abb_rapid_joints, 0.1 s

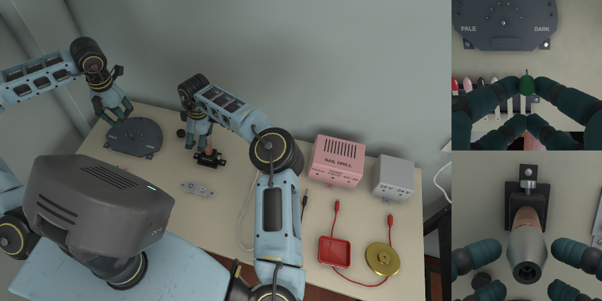R joints 103 -6 -111 59 -66 78 56, 507 68 104, -1 0 -100, -100 -8 1, 33, tips 19 -24 109, 19 24 109, -19 24 109, -19 -23 109. L joints 135 62 -124 108 -69 91 -49, 439 291 215, 0 0 -100, 0 -100 0, 8, tips 18 12 130, 19 -12 131, -19 -6 130, -19 6 130. Torso joints 618. Base. Camera -12 -194 901, 53 19 -83, 31 -95 -2
T_ROB_R: MoveAbsJ [103.3,-6.2,-111.4,59.2,-66.3,78.2,56.0], vmax, fine, tool0;
T_ROB_R: g_MoveTo 32.6;
T_ROB_R: Set_thumb [18.6,-24.5,109.1];
T_ROB_R: Set_index [18.6,24.3,109.3];
T_ROB_R: Set_middle [-18.6,23.6,109.0];
T_ROB_R: Set_ring [-18.6,-23.4,108.8];
T_ROB_L: MoveAbsJ [135.5,61.7,-124.0,108.4,-69.3,90.7,-49.3], vmax, fine, tool0;
T_ROB_L: g_MoveTo 7.7;
T_ROB_L: Set_thumb [18.4,11.8,130.1];
T_ROB_L: Set_index [18.6,-12.1,130.7];
T_ROB_L: Set_middle [-18.6,-5.5,129.9];
T_ROB_L: Set_ring [-18.6,5.6,129.9];
Set_torso [617.7];
Set_base [0.0,0.0,0.0];

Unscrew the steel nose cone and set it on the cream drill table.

T_ROB_R: MoveAbsJ [103.8,-7.1,-112.9,57.4,-64.9,77.7,74.6], vmax, fine, tool0;
T_ROB_R: g_MoveTo 32.2;
T_ROB_R: Set_thumb [18.6,-24.3,109.0];
T_ROB_R: Set_index [18.6,24.0,109.2];
T_ROB_R: Set_middle [-18.6,23.1,108.9];
T_ROB_R: Set_ring [-18.6,-22.9,108.6];
T_ROB_L: g_MoveTo 0.0;
T_ROB_L: Set_thumb [18.3,3.8,127.1];
T_ROB_L: Set_index [16.6,0.9,124.7];
T_ROB_L: Set_middle [-18.6,6.1,123.8];
T_ROB_L: Set_ring [-18.6,-6.0,123.8];
Set_base [-0.1,-0.2,0.0];
